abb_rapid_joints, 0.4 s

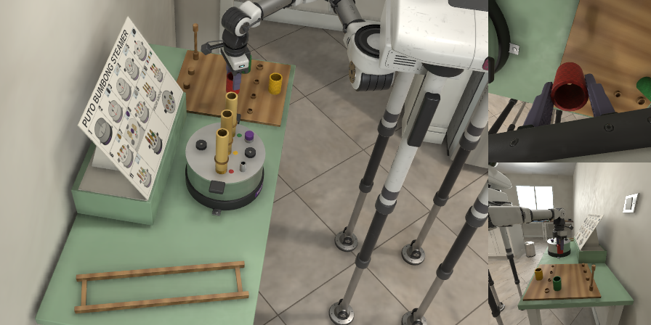R joints 74 94 -86 125 -84 91 20, 627 -79 159, 0 0 -100, 51 -86 0, 42. Torso joints 622. Base. Camera 437 1314 1481, 6 -63 -77, -99 -16 5
MoveAbsJ [74.0,94.4,-85.8,124.8,-84.3,91.0,20.1], vmax, fine, tool0;
g_MoveTo 41.9;
Set_torso [621.9];
Set_base [0.0,0.0,0.0];

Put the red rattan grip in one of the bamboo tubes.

MoveAbsJ [66.7,100.5,-76.3,124.7,-73.5,95.2,29.1], vmax, fine, tool0;
g_MoveTo 32.3;
Set_torso [625.4];
Set_base [0.0,0.2,0.0];
